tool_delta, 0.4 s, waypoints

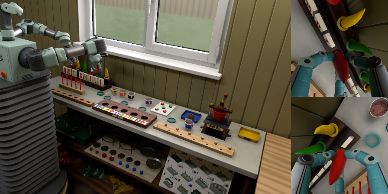R -329 629 1831, 17 93 33, -40 37 -84, 23, tips 0 -18 145, 17 11 146, -17 11 146. L -553 630 1968, 20 91 37, 39 -42 82, 23, tips 0 20 146, 19 -10 147, -15 -9 146. Base. Camera 809, 3 42 91, 100 -7 0

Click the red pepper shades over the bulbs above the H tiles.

R501500500500500500485t500519490i469486479m531484478 L500500500500500500485t501485493i476514485m518510490 B501543509
